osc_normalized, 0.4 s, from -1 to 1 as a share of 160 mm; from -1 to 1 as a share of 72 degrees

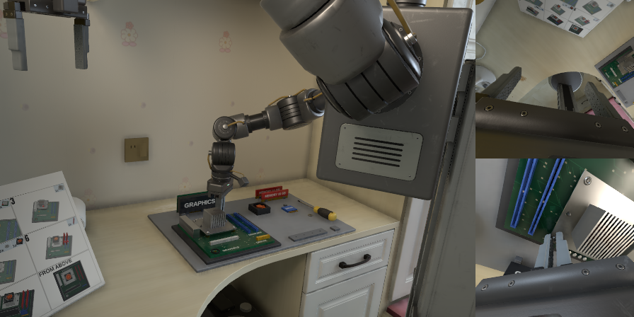R 534 -311 812, 0 0 -100, -10 99 0, 7. L 555 310 1307, 0 0 -100, 0 -100 0, 110. Base. Camera 9 787 1351, 38 -88 -27, -91 -41 7

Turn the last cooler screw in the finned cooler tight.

[-0.001, 0.000, -0.006, 0.000, 0.000, -0.456, 1.00, 0.000, 0.000, 0.000, 0.000, 0.000, 0.000, -1.00, 0.000, 0.000, 0.000]
